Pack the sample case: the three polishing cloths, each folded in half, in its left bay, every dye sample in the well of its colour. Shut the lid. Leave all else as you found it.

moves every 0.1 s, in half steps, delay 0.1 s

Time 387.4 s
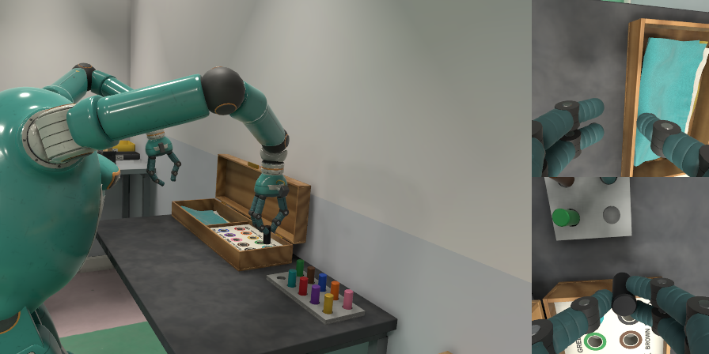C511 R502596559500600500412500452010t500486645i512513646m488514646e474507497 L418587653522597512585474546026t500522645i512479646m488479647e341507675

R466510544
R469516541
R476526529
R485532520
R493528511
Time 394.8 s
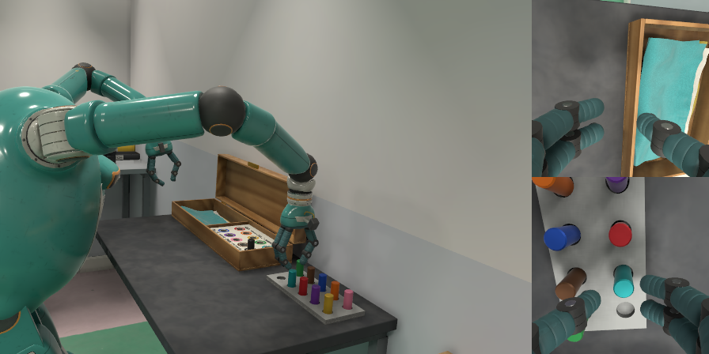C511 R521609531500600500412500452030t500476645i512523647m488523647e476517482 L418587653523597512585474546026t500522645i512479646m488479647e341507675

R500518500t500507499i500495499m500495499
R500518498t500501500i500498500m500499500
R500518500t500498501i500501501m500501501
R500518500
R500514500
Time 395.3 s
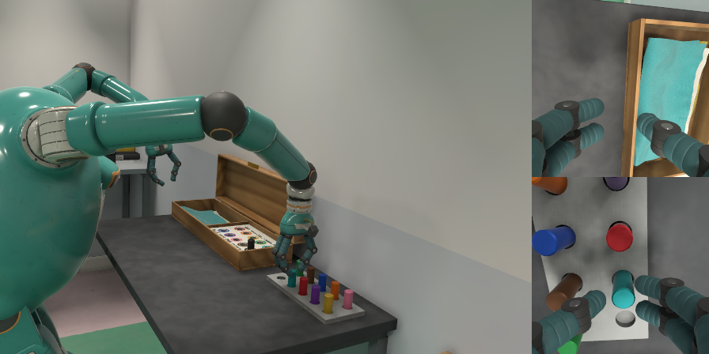C511 R521614531500600500412500452026t500478645i512521647m488521647e477519483 L418587653523597512585474546026t500522645i512479646m488479647e341507675

R500510500i500501500m500501500
hold
hold
hold
Rt500505500i500494500m500494500
hold
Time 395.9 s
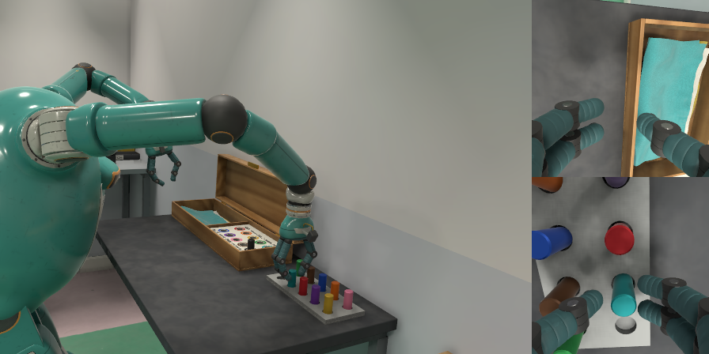C511 R521616531500600500412500452028t500477645i512522647m488522647e477520483 L418587653523597512585474546026t500522645i512479646m488479647e341507675

Rt500505500
Rt500505500i500494500m500494500
Rt500505500i500494500m500494500
Rt500505500i500494500m500494500
Rt500499500i500494500m500499500
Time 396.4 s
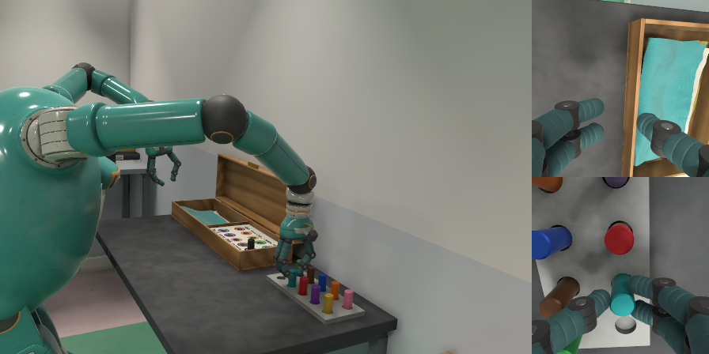C511 R521616531500600500412500452013t500484646i512513647m488514648e477520483 L418587653523597512585474546026t500522645i512479646m488479647e341507675

Rt500504498i500497498m500496498
Rt500509496i500495497m500493496
Rt500510496m500493497
hold
hold
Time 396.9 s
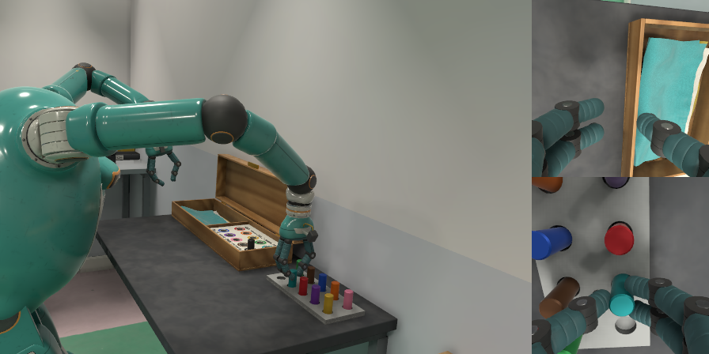C511 R521616531500600500412500452011t500485645i512512646m488513647e477520483 L418587653522597512585474546026t500522645i512479646m488479647e341507675

Ri500495498
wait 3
R500494500
R500488500
R500478500
R500472500
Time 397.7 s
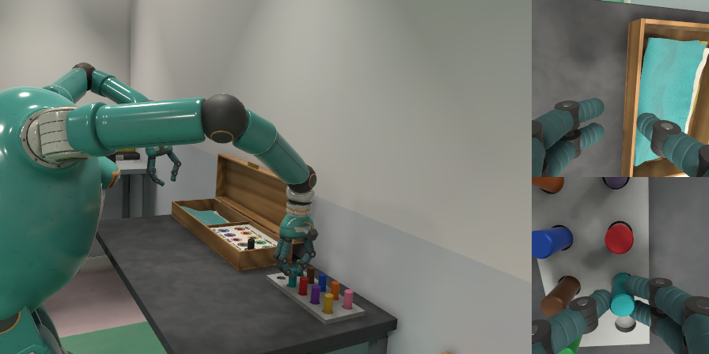C511 R521614531500600500412500452011t500485645i512512646m488513647e476519483 L418587653523597512585474546026t500522645i512479646m488479647e341507675

R500462500
R500456500
R500462502e494476497
R498474504
R497474510
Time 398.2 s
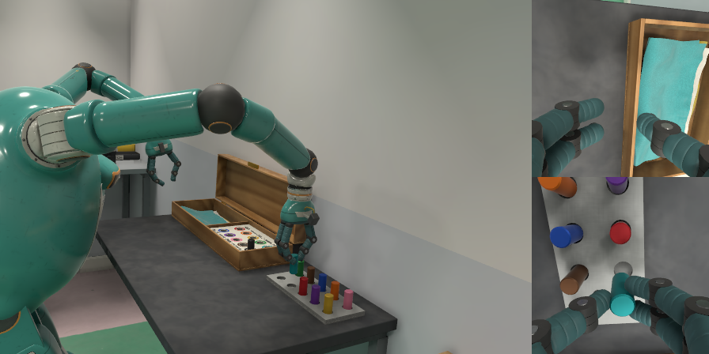C511 R521605531500600500412500452011t500485645i512512646m488513647e475514481 L418587653522597512585474546026t500522645i512479646m488479647e341507675

R496464518
R490462529
R487464543
R484478552
R483490556
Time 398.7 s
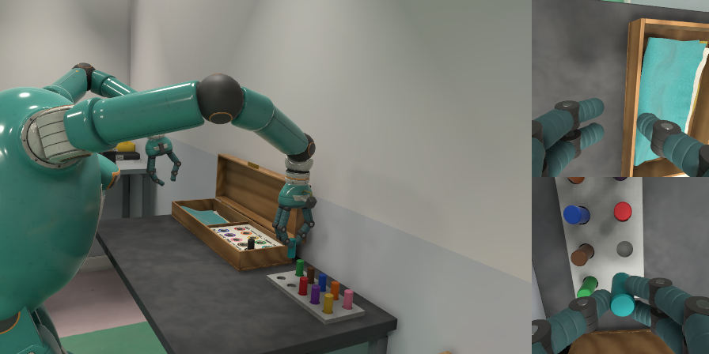C511 R518596539500600500412501452011t500485645i512512646m488513647e475510486 L418587652523597512585474546026t500522645i512479646m488479647e340507675

R481498558
R481500558
R481500560
R480500562
R480502562e498500552
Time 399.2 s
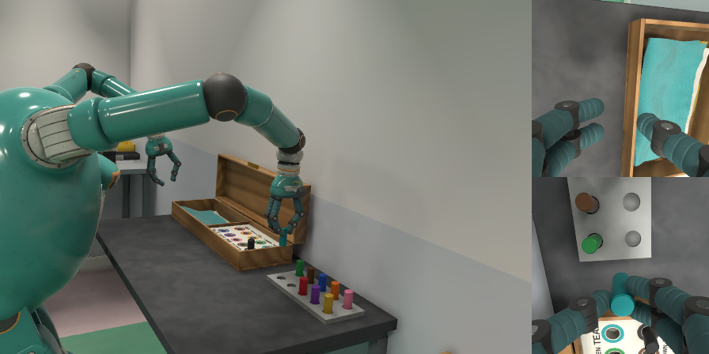C511 R513595555501600500412501452011t500485645i512512646m488513647e475510498 L418587653522597512585474546026t500522645i512479646m488479647e341507675

R481502560e496500552
R481500558
R481506556500500502500
R484516552
R484526548
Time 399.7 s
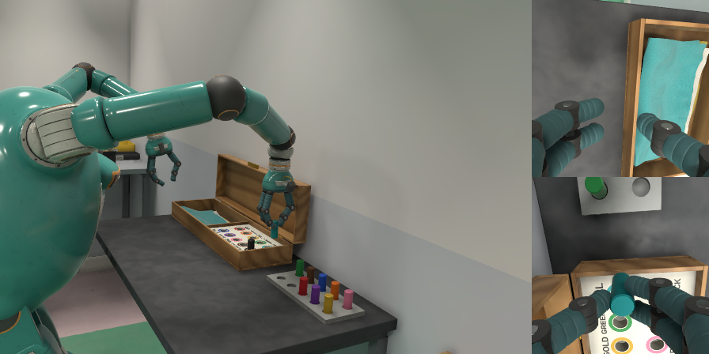C511 R508596571500600500412500452011t500485645i512512646m488513647e474513511 L418587653522597512585474546026t500522645i512479646m488479647e341507675

R490532537
R493534521
R497530508
R500522502
hold
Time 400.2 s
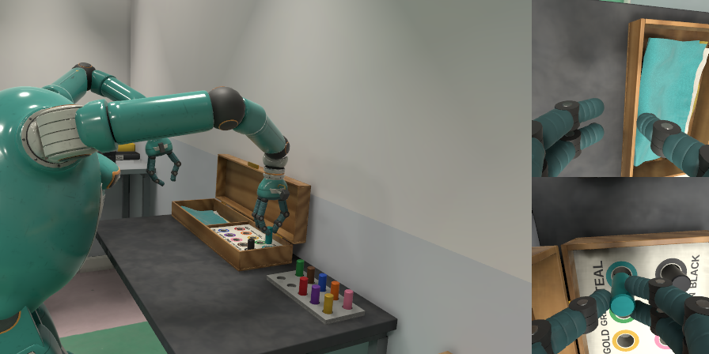C511 R506605578500600500412500452011t500485645i512512646m488513647e474518517 L418587653522597512585474546026t500522645i512479646m488479647e341507675

R500504500
hold
hold
R498502498
R496506498
R498510498
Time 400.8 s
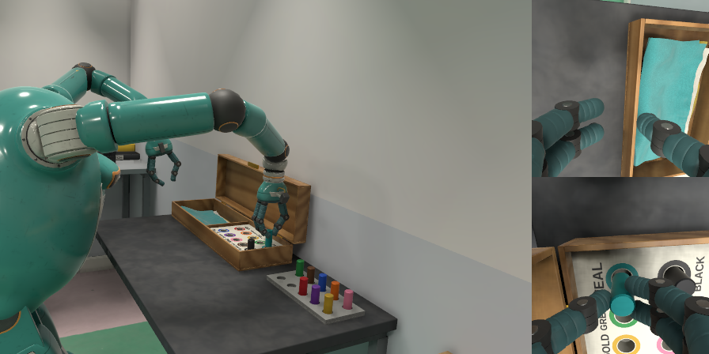C511 R506606578500600500412500452011t500485645i512512646m488513647e474518517 L418587653523597512585474546026t500522645i512479646m488479647e341507675

R500512500
R500512500
R500512500
R500514500
R500514500
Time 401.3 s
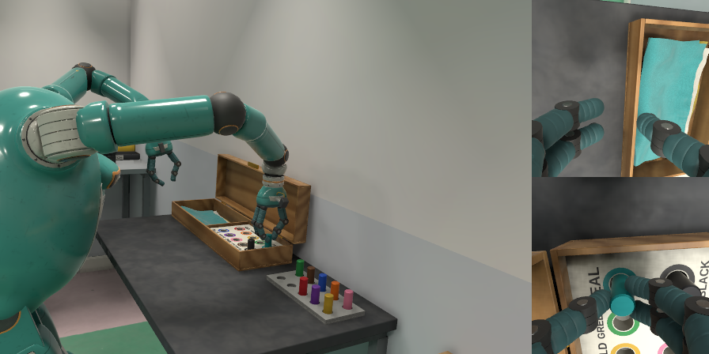C511 R506610578500600500412500452011t500485645i512512646m488513647e475520517 L418587653522597512585474546026t500522645i512479646m488479647e341507675

R500512500
R500508500
R500504500
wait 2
Rt500504499i500497499m500497499
Rt500499500i500500501m500499500
Rt500498500i500502500m500502500
Rt500497500i500503500m500503500
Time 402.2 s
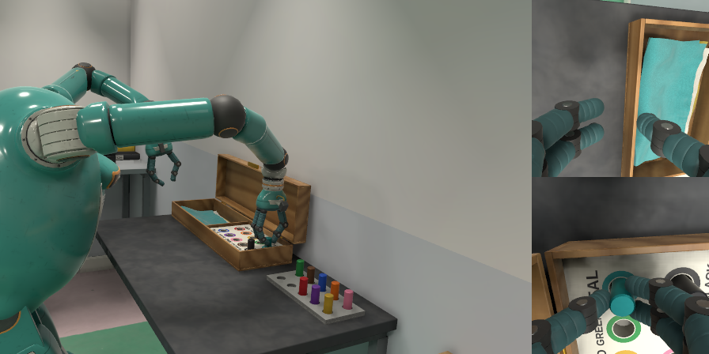C511 R506611578500600500412500452013t500484645i512513647m488514647e475521517 L418587653522597512585474546026t500522645i512479646m488479647e341507675

Rt500497500i500504500m500504500
Rt500494500i500508500m500507500
Rt500496500
hold
Rt500499500
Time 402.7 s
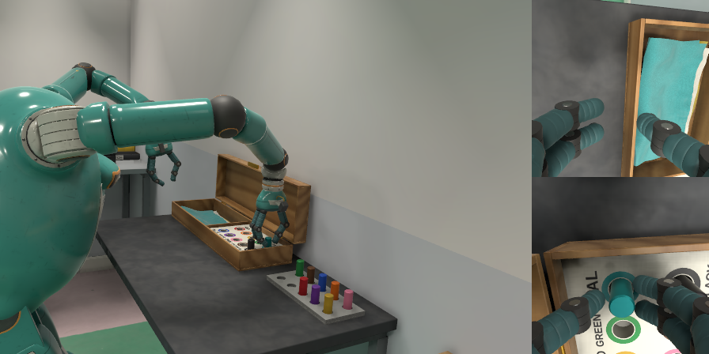C511 R506612578500600500412500452026t500478645i512520647m488521647e475521517 L418587653523597512585474546026t500522645i512479646m488479647e341507675

hold
Ri500501500
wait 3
R500492500
R500480500
R502468496
R506464487
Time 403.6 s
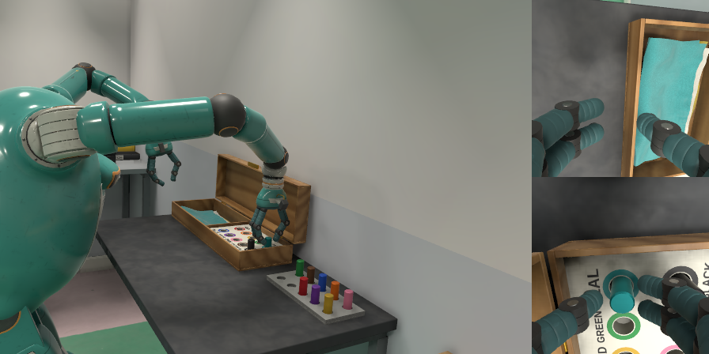C511 R506609578500600500412500452028t500477646i512522647m488522647e475519516 L418587653523597512585474546026t500522645i512479646m488479647e341507675

R512464465
R519472446
R524482434
R526488433e504482448
R526490433
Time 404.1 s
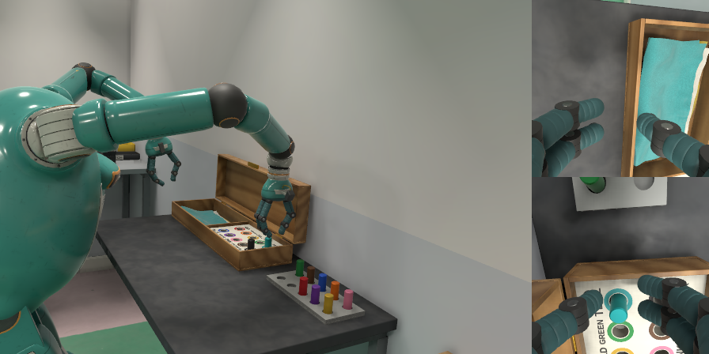C511 R510601565500600500412500452028t500477646i512522647m488522647e476513504 L418587653523597512585474546026t500522645i512479646m488479647e341507675

R524494430
R526494431
R526500431
R526502431
R525504428
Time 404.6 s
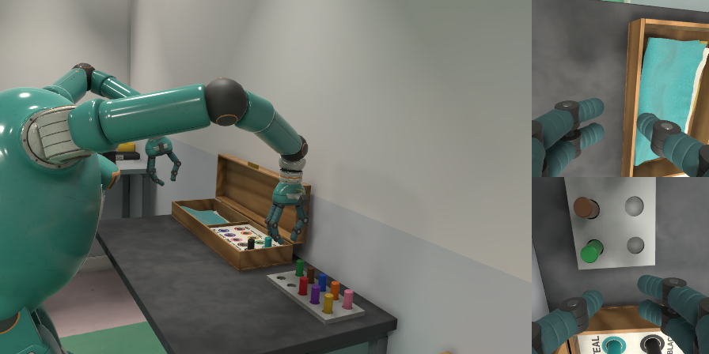C511 R517600547500600500412500452028t500477646i512522647m488522647e476513490 L418587652523597512585474546026t500522645i512479646m488479647e340507675

R525506428
R526508431500500498500
R526510435e494502465
R523514440
R518522452
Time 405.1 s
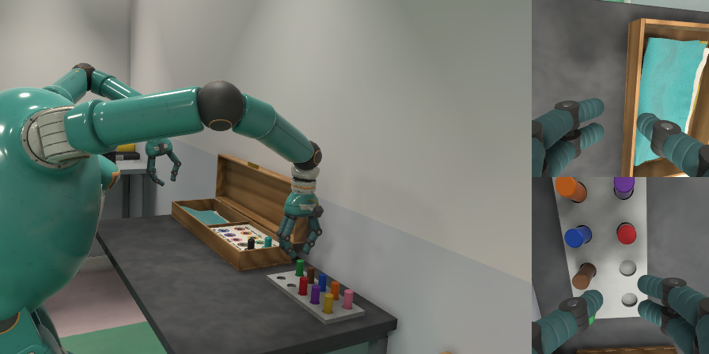C511 R524602528500600500412500452028t500477646i512522647m488522647e475514479 L418587653523597512585474546026t500522645i512479646m488479647e340507675

R512532463
R511526475
R508518485
R503510494
hold
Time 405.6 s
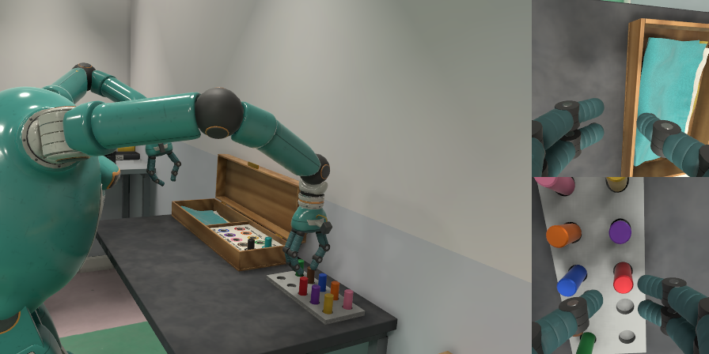C511 R527608520500600500412500452028t500477646i512522647m488522647e475517477 L418587653522597512585474546026t500522645i512479646m488479647e341507675

hold
R500504500
R500508500
R500512500
R500516500
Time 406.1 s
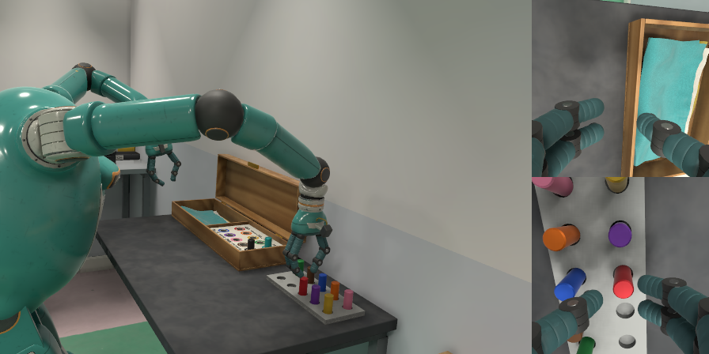C511 R527610520500600500412500452028t500477646i512522647m488522647e475518477 L418587653523597512585474546026t500522645i512479646m488479647e341507675

R500518500
R500518500
R500518500
R500518500
R500514502
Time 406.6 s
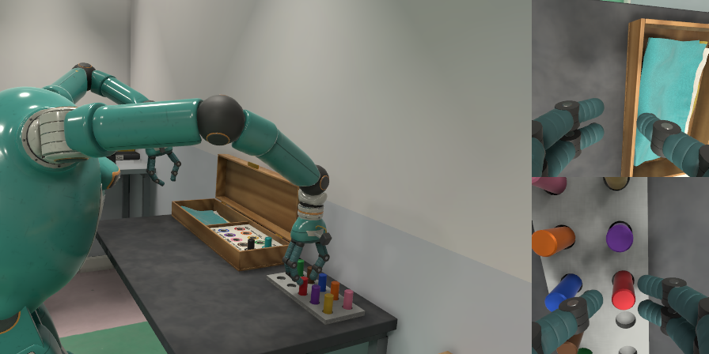C511 R527615520500600500412500452028t500477646i512522647m488522647e476521478 L418587653522597512585474546026t500522645i512479646m488479647e341507675

R500510502
hold
hold
hold
Rt500505500i500495500m500494500
hold
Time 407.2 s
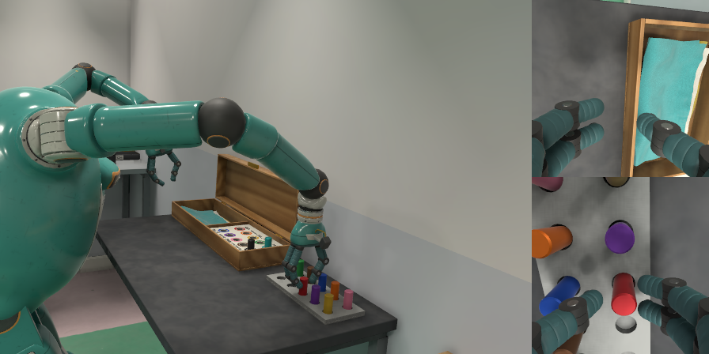C511 R527616520500600500412500452026t500478646i512521647m488521647e476521479 L418587653523597512585474546026t500522645i512479646m488479647e341507675

Rt500505500i500495500m500494500
Rt500505500i500494500m500494500
Rt500505500i500495500m500494500
Rt500505500i500494500m500494500
Rt500500499i500494500m500499499
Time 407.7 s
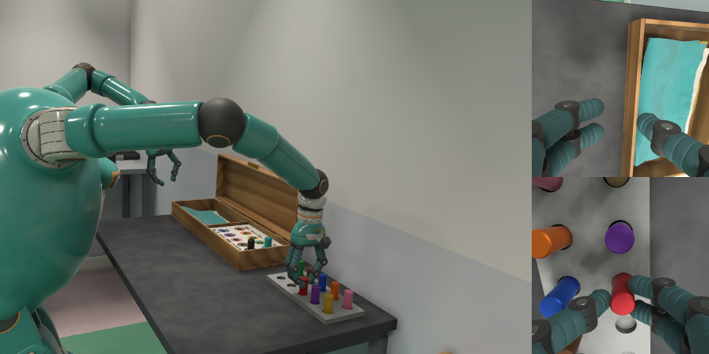C511 R527616520500600500412500452013t500484646i512514647m488514648e476521478 L418587653523597512585474546026t500522645i512479646m488479647e341507675

Rt500504498i500497499m500496498
Rt500509496i500495497m500493497
hold
hold
Ri500495498
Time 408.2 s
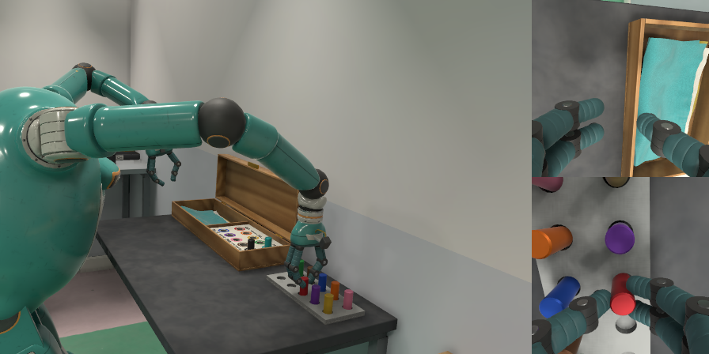C511 R527616520500600500412500452011t500485645i512513647m488513647e476521478 L418587653522597512585474546026t500522645i512479646m488479647e341507675

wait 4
R500494500
R500488500
R500480500
R500472500
R500462500
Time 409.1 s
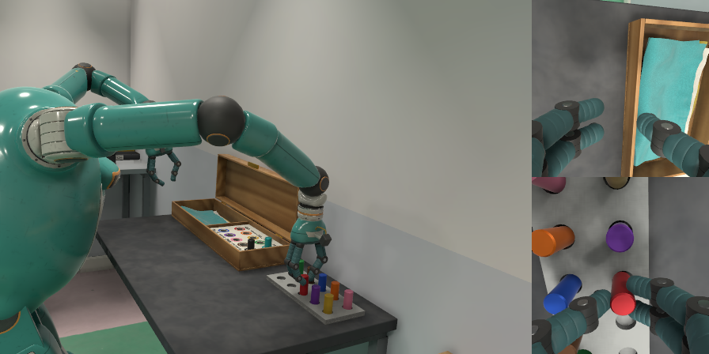C511 R527613520500600500412500452011t500485645i512513647m488513647e476519478 L418587653522597512585474546026t500522645i512479646m488479647e341507675

R500456500
R500462502
R498472504
R495470511
R492464519e495474507
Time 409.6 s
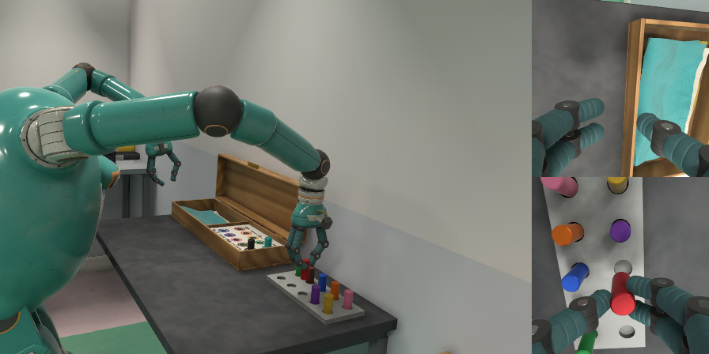C511 R526603521500600500412500452011t500485645i512513647m488513647e474515476 L418587653522597512585474546026t500522645i512479646m488479647e341507675

R484460532e496474514
R478462548e498476520
R475476557
R473492559
R475496559
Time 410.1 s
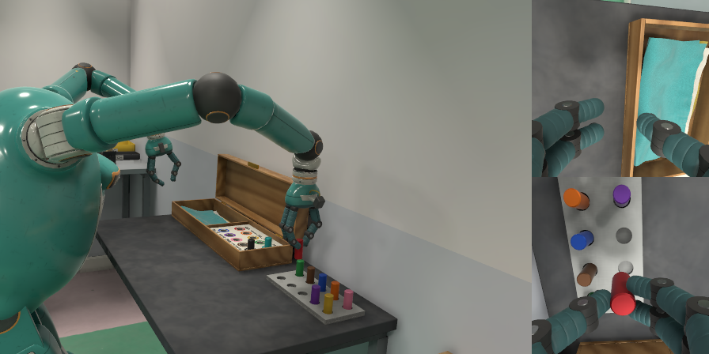C511 R521595532500600500412500452011t500485645i512513647m488513647e474510482 L418587653522597512585474547026t500522645i512479646m488479647e341507675

R473498561500500502500
R470500563
R472500563
R472502563
R472500565
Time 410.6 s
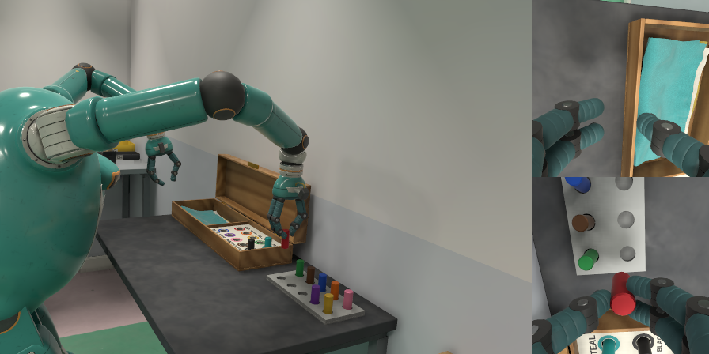C511 R514595549500600500412500452011t500485645i512513647m488513647e475509493 L418587653522597512585474546026t500522645i512479646m488479647e341507675

R470498565
R470500565
R470500567
R470500567e493498556
R472500567
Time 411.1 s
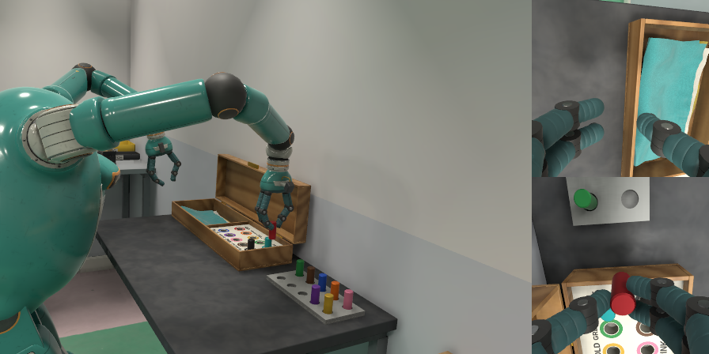C511 R506595567500600500412500452011t500485645i512513647m488513647e474509506 L418587653522597512585474546026t500522645i512479646m488479647e341507675

R470500565
R470502565
R472500565
R472500565
R470500563
